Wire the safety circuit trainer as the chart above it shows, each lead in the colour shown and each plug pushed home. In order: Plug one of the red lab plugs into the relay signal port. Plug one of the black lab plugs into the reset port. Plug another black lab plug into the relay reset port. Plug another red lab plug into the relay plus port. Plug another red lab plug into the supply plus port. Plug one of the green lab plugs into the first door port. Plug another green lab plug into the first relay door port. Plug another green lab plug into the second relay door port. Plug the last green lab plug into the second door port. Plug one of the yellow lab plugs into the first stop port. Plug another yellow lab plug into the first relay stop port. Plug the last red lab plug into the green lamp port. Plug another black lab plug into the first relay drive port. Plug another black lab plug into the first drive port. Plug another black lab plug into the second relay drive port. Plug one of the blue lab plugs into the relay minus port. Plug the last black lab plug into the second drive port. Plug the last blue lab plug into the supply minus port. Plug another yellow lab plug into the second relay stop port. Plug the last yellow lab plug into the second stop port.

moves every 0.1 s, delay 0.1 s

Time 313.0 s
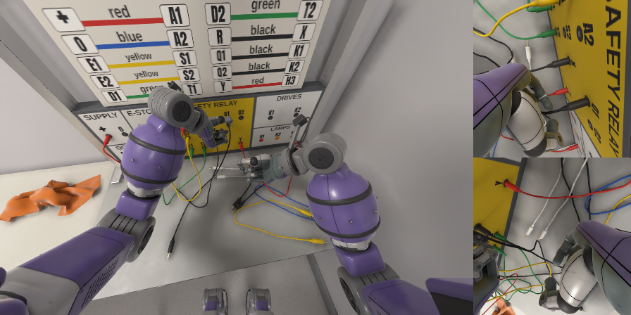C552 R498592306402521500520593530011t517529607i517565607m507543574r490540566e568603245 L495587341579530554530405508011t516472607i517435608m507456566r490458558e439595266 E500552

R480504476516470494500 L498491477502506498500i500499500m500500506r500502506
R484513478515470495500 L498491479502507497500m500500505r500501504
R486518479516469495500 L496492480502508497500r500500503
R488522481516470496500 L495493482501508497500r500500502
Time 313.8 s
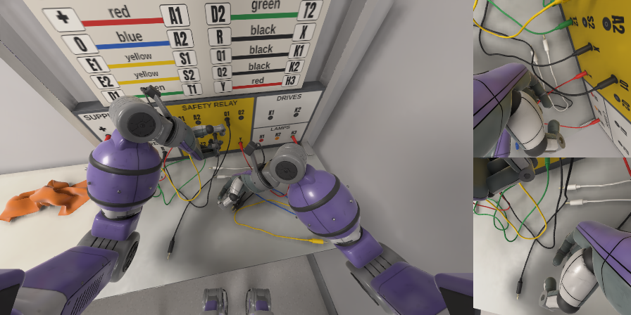C552 R487608286436547440480565573011t517529607i517565607m507543574r490540566e574600250 L492580324590520538522402499011t517472607i517434608m507457574r490460566e432598257 E500552

R485526486517470502500 L489496488501507497500
R483523487517471503500 L487496489500507496500e479497492
R480521487517471504500 L485496490500507496500e472493492
R476518488517471506500 L483497490500507497500e475494490
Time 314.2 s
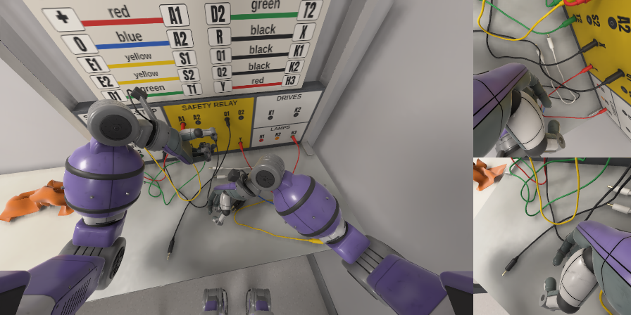C552 R480620280463562431444545570011t517529607i517565607m507543574r490540566e571600253 L486578319595515529517401496011t517472607i517434608m507457574r490460566e424597254 E500552

R473516490516471507500 L481498491500506497500e476493489
R470513491516471508500 L479499492500506497500e473491488
R467510492516472509500 L478499493499506497500e477492488
R463508492516472511500 L476499493499506497500e482493489
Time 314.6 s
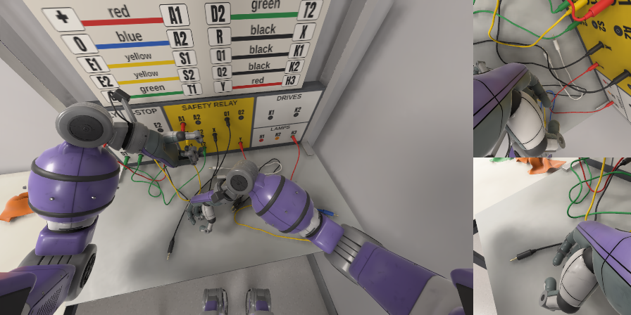C552 R468626276485575436414522546011t517529607i517565607m507543574r490540566e560599260 L478577315597511520512401495011t517472607i517434608m507457574r490460566e414593249 E500552

R462506493515473511500 L476500493499506497500e480491488
R467505495512478510500 L479500495499505497500e478488489
R474503497508483509500 L483500497500504498500e484490492
R486501498504491505500 L490500498
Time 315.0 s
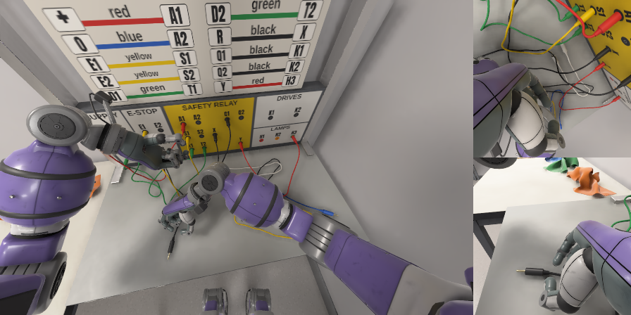C552 R454629274493584446401502516011t517529607i517565607m507543574r490540566e548597265 L469577312599507513507400495011t517472607i517434608m507457574r490460566e406589244 E500552

R496500500502498502500
R500500500
R501500500500500500500
hold
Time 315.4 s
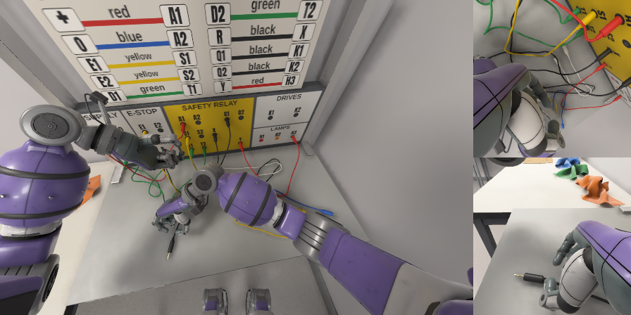C552 R453629274493585448401500514011t517529607i517565607m507543574r490540566e547597265 L468577312599507512507400495011t517472607i517434608m507457574r490460566e405589244 E500552

R499501499500499500500
R498504494500495500500
R497509489500491500500
R496514488500492500500
